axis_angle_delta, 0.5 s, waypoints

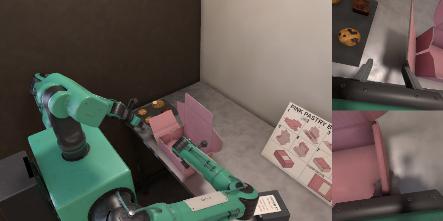R 557 78 22, 40 0 -92, -3 -100 -1, 9. L 494 445 71, 65 -17 -74, 0 -98 22, 68. Base. Camera -16 -638 1083, 41 68 -61, 83 -55 -7

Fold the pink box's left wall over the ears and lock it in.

right position: 0.0 0.0 -0.7; rotation: -0.46 -0.80 0.38 2.0; gripper: 0.0
left position: -0.1 -6.0 4.6; rotation: -0.13 0.95 -0.28 6.9; gripper: 6.8
base: 0.0 0.0 0.0
